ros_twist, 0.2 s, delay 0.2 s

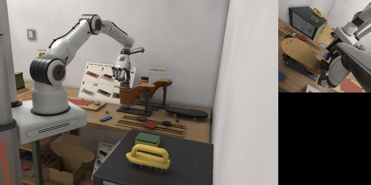R 633 154 191, 11 -2 -99, -87 -48 -9, 29, tips 23 32 154, 23 102 157, 9 62 105, -14 57 93, -31 56 84. Base. Camera -328 -963 577, 67 69 -29, 72 -69 5

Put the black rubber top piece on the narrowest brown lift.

twist: {linear: {x: 0.000, y: 0.000, z: 0.000}, angular: {x: 0.00, y: 0.00, z: 0.00}}
gripper: {position: 0.092}
thumb: {thumb_x: -0.003, thumb_y: -0.103, thumb_z: 0.009}
index: {index_x: 0.004, index_y: 0.083, index_z: 0.001}
middle: {middle_x: 0.000, middle_y: 0.000, middle_z: 0.000}
ring: {ring_x: 0.000, ring_y: 0.000, ring_z: 0.000}
little: {little_x: 0.000, little_y: 0.000, little_z: 0.000}
cmd_vel: {linear: {x: 0.000, y: 0.000}, angular: {z: 0.00}}
